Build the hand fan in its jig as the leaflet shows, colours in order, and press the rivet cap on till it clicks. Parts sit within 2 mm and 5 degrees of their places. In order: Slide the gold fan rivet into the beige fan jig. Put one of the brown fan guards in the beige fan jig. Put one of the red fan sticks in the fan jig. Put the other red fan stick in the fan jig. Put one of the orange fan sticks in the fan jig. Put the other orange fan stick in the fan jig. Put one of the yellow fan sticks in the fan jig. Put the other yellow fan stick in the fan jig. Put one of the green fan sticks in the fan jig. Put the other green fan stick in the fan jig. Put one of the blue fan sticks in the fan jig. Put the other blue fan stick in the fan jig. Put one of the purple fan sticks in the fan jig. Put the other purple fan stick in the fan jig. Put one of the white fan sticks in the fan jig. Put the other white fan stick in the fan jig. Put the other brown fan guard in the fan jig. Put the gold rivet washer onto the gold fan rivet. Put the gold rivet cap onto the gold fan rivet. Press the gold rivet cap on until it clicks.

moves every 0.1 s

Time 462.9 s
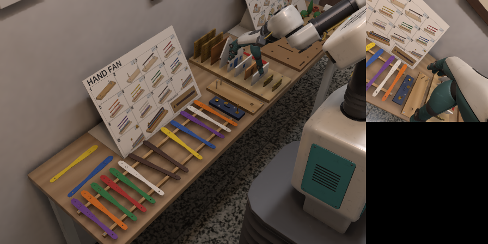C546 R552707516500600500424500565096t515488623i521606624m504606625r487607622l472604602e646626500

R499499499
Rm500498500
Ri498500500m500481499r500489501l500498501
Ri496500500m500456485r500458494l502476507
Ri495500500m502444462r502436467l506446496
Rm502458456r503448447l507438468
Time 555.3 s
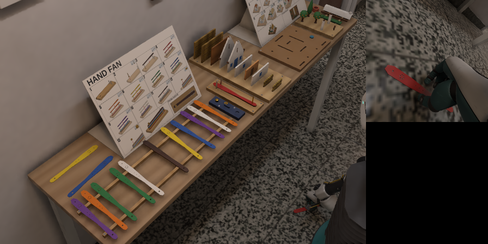C546 R669964545506600503474498596013t515528625i515567625m506543574r490540566l479539560e693838507

hold
R500499500
hold
hold
hold
hold
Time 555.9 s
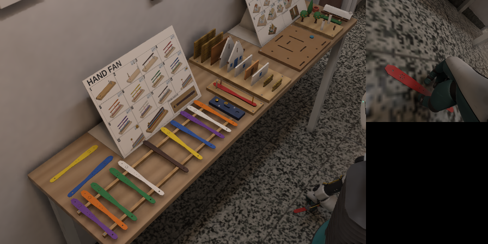C546 R669964545506600503474498596013t515528625i515567626m506543574r490540566l479539560e691838507

R500499499
Rt501500500
R501500499
hold
hold
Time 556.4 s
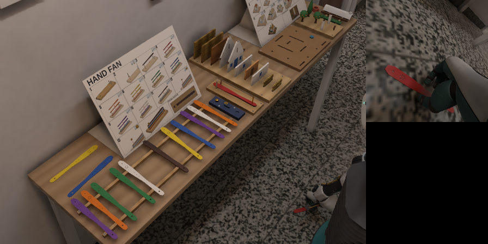C546 R668964545506600503474499596013t514527624i515566625m506543574r490540566l479539560e688838508

hold
Rt502505500i501495500
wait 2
Ri501494500
Rt502507500i501493500
hold
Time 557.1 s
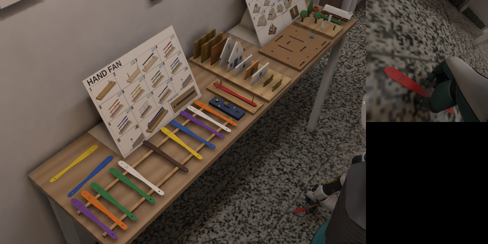C546 R668964546506600503474499597014t514524625i515563627m506543574r490540566l479539560e688838508

Rt501509499i501491499
Rt501510499i501490499
Ri502490499
Rt502511499i502489498
Rt502512499
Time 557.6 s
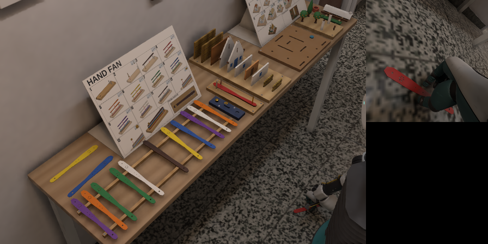C546 R668964546506600503474499597012t513525626i515559627m506543574r490540566l479539560e688838508

hold
Rt503512499
R500499500500500500500t504511499
Rt505512499
Rt506513499
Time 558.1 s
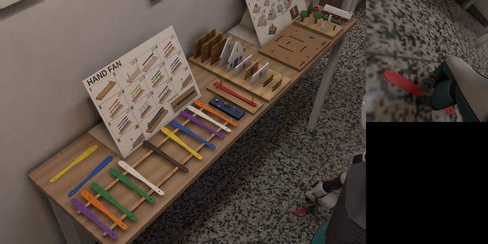C546 R667964545507600499474503597005t509527626i517550625m506543574r490540566l479539560e689838509

Rt506515499
Rt506516498
Rt507515497i500498499m500500499
Rt507521495i501493497m500500497r500500498l500500498
R504497499t507522495i501492497r500500497l501500497
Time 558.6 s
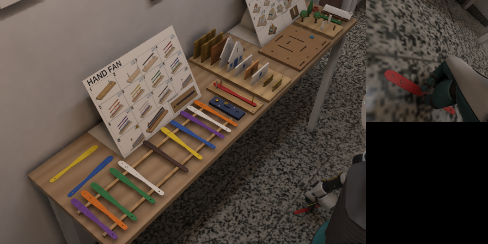C546 R667964545507600499474503597002t508528626i518546623m506543573r490540565l479539559e689838510

R504495499t508520496i501496499m500500497r500500497
R503493501t507516497i500500501m500500497r500500497l501500497
R500490501m500500497r500500497
R501486499m500500497
R501488499t503505500i499503501m500501500r500501500l500501500
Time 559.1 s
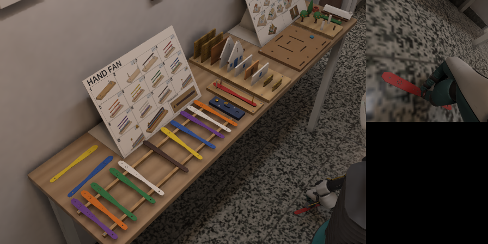C546 R668961545506600501474500597000t511538625i518546624m506543568r490540561l479539555e699838508

Rt504505499m500500502r500501502l500500502
R500498500t504505499i499504501m500500504r500500503l500500503
Rt504505499i500501500m500500504r500500503l500499503
Rt503506499i500499500
Rt503504500i499502501
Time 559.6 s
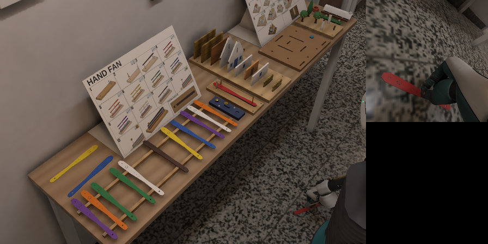C546 R668960545506600502474500597000t512539625i517549625m506544573r490540564l479539558e701838507

Rt503504499m500500501r500500501l500500501
R502499500t503505499i500499500
hold
R501499500
Rt503506498i501497499m500500499r500500499l500500499
Rm500500498r500500498l500500498
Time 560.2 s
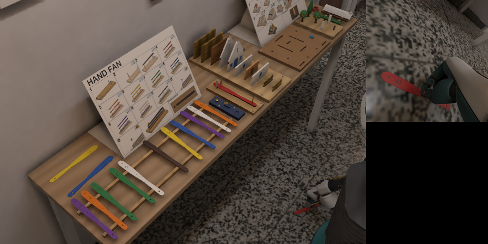C546 R668961545506600502474500597000t512540625i517550625m506544573r491540564l478539558e701838507

Rm500500497l500501498
Rt503506498m500500497r499500498l501501498
R501498499499499500500t503505498i500498499
R502498499498497500500t503499499i500504500m500500501r499500500l501500500
R503499499498495500500t502491500i498512501m500500503r500500502l500500502
R503500499498494499500t502487500i498515501m500500504
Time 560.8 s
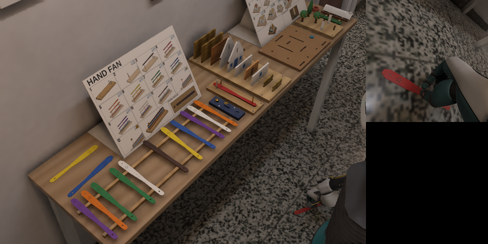C546 R669961544506600499469502595000t514536624i517557626m506544572r490540564l479540558e702837508

R503501499498494499500t501489500i498512500r500500502
R502502499r500500502l500499501
R501502499499499500500
R500502499t501500500
R501503500
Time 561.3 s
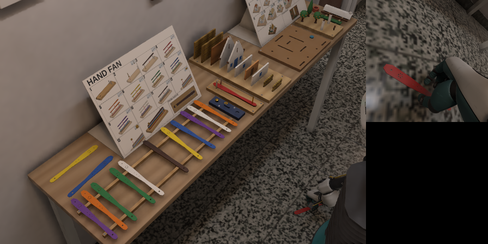C546 R669963544507600498465505594012t515528624i515566625m506544574r490540566l478539559e700837509

R499503500t500501500
R499501500
hold
hold
R500498500
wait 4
R500498501
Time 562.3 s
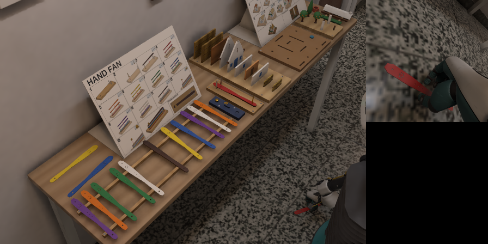C546 R669964544507600498465505594011t515529624i515566625m506544574r490540566l478539559e697838509

hold
hold
R500498500
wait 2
R499498500
R497498500499500500500
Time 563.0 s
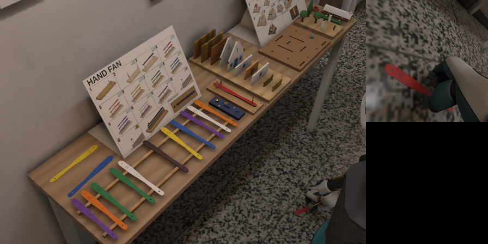C546 R669964545507600497465505594011t515529624i515566625m506544574r490540566l478539559e696838509

R497498500
R499499500499500500500
hold
hold
R501499499
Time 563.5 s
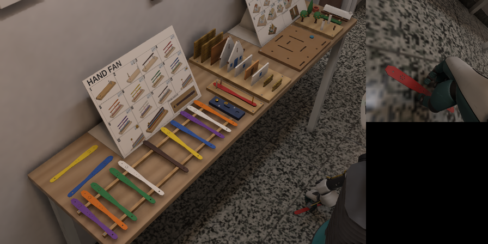C546 R668964545507600496465506594011t515529624i515565625m506544574r490540566l478539559e695838510

hold
hold
R501499499501500500500t500502501i500499501
R501499498t500504501i500498501
Rt500504500i500497500
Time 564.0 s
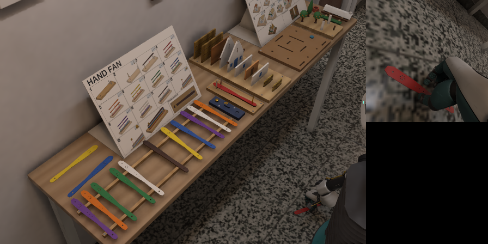C546 R668964545507600498465505594008t515531625i515564626m506544574r490540566l478539559e695838510

R501499498500500500500t500506500i500495500
Rt500506500i501494500
Rt500505500
Rt500506500i501493500
Rt500505499i501492499
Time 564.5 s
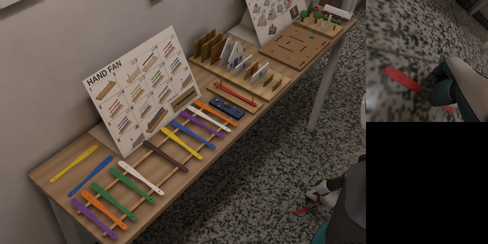C546 R668964545506600498465504594000t515539625i515561627m506544574r490540566l478539559e695838510

Rt500505500i501490499
Rt500504499i501492498r500500499
Ri501494498m500500498r500500498l501500499
Rt501503499i501495498m500500497r500500497l501501498
Rl501500498
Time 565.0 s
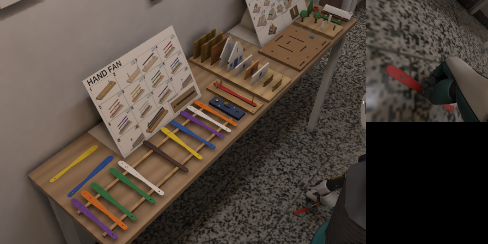C546 R668964544506600497465505594000t515542624i516554626m506544573r490540564l479539558e695838509

R501498500499500500500t500499500i500499500m500500499r500500499l500500499
R501496500498500499500t500492500i499505500m500500502r500500501l500500501
Rt500488500i499509499m500500503r500500502l500500502
Rt500489500i499509499r500500502
Ri499507500
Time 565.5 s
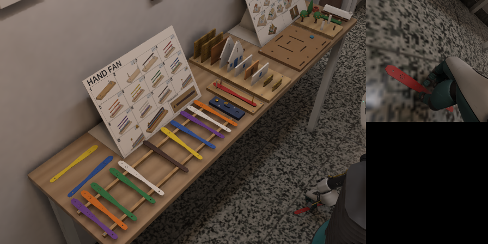C546 R668964544508600496465507594007t515531624i516562625m506544574r490540565l479539559e698837510

Rr500500501l500500501
hold
hold
R500499500
R500501500
R500501500
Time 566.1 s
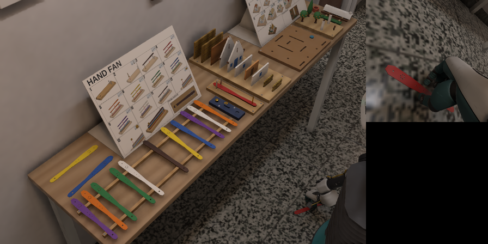C546 R668964545507600496465507594009t515530624i515563625m506544574r490540566l478539560e696838510

R500501499
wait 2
Ri499503501
Ri499504501
Rt500505500i500499501
Ri500498501
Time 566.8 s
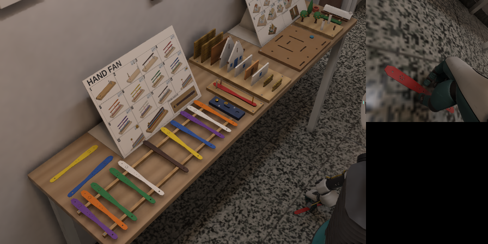C546 R668964545507600496465506594008t515530624i515561625m506544574r490540566l478539560e694838511

Ri500498501
Ri500499500
Rt500504499i500496499m500500498r500500498l501500498
Rm500500497r500500497l501500497
Rm500500497r500500497
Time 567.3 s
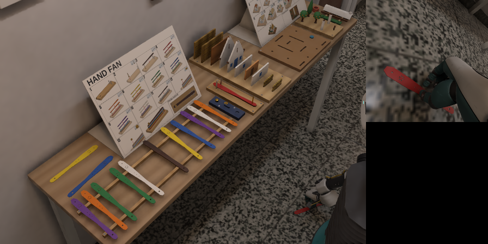C546 R668964546507600497465506594000t515537623i516559625m506544572r490540564l479539558e694838511

Rm500500497r500500497l500500498
Rm500500497r500501498l500501498
Rm500500497r500501498
hold
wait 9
R502498495501500501500
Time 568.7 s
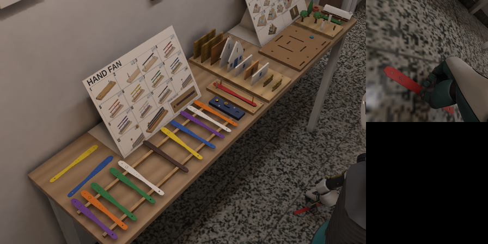C546 R668964546507600497465506594000t515538623i516559625m506544568r490541561l479540555e694838511

R502496495503500502500t500497501i500499500m500500502r500500502l500500502
R501495498t500494501i499504500r500499504l500498503
Rt500493501i499506501m500501503r500499505
Rm500500502r500500502l500499503
Rm500500502r500500501
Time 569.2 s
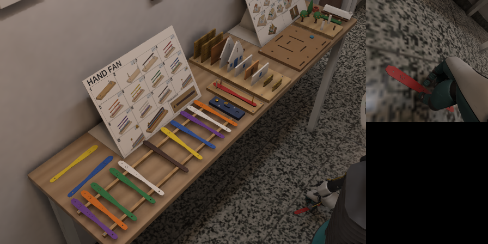C546 R668964544505600499465503594007t515531624i515562625m506545571r490540566l478538558e697838508

Ri500501500
R500499500m500500502
hold
Rm500499501
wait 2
R501498500
hold
R501498500
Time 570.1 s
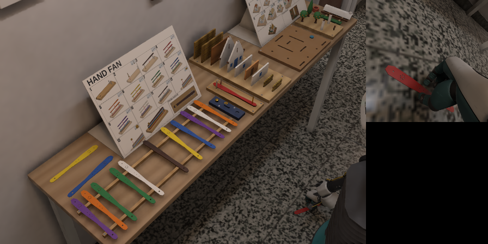C546 R668964544505600499465503594008t515531624i515563625m507544574r490540566l478539560e696838509

hold
R501498500
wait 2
Rt500503499i500497499
Rt501509498i501491498m500500498r500501499l501501498
Rt500504499i500497499m499500500r500501500l501500500
R500499499t500508498i501492498m500500498r500500498l501500498
R500500499t499496501i499504501m500500502r500500501l500500501
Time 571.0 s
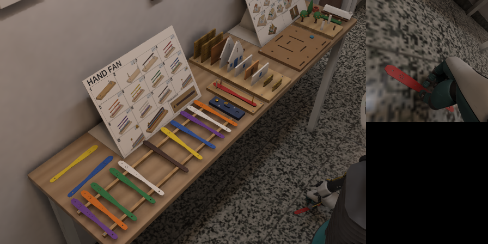C546 R669964544505600499465503594000t515537623i516557624m506544573r490541565l479539559e696838509

R500500499m500500501
R500500500i499506502
R500500500
Ri499505502
Ri499507502
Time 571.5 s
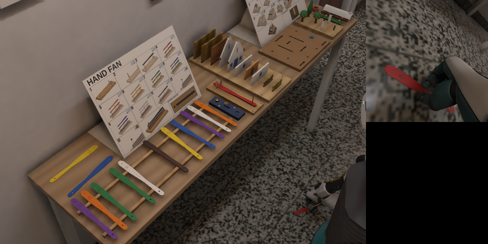C546 R669965545505600499465502594002t515532624i516556624m506544574r490541566l479539560e693838509

Ri499508502
Ri499510502
hold
Rt500502500i499503501
Rt501503500i500500501m500500498r500500498l500500498
Rm500500497r500500497
Rt501504499m500500497l500500497
Rt501505499i500500501m500500497r500500497
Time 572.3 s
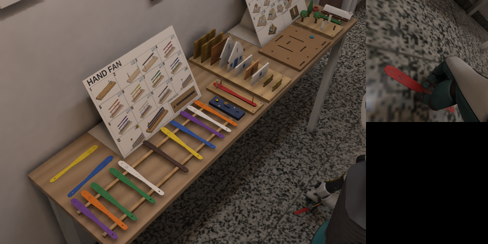C546 R669965545505600499465503594003t515532624i516555624m506544572r490541563l479539558e693838509

hold
Ri500501500m500500498l500501498
Rt500504499i500501500r499501499
Rt500501500i500502500
Rt500502500
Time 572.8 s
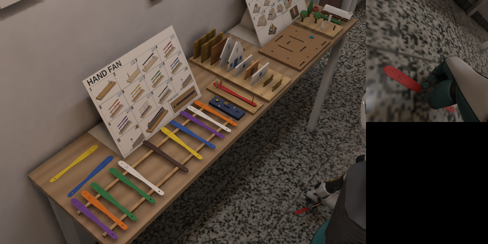C546 R669965545505600500465502594000t515537623i517554624m506544569r490541561l478540555e692838509

R500498497i500501500
Rm500500499l501500500
R500497498
Ri500499500
hold
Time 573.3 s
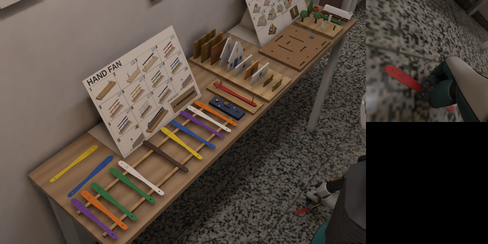C546 R669964544506600499465503594000t515539623i517555624m506544568r490541561l479540555e695838508

R500496500
hold
R501495500t499496501i499505501m500500503r500500502l500499502
R501493500
R501492500i499504501
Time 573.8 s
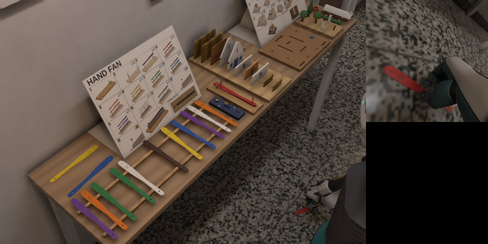C546 R669963544506600499465503594001t515536624i516558625m506544571r490541563l478540557e699838508

Rm500500502r500500502l500500502
Rt500499500m500500502r500500502
Rm500500502r500500502
Rm500500502l501500501
Rr500499501
hold
R499498499r500499501
hold
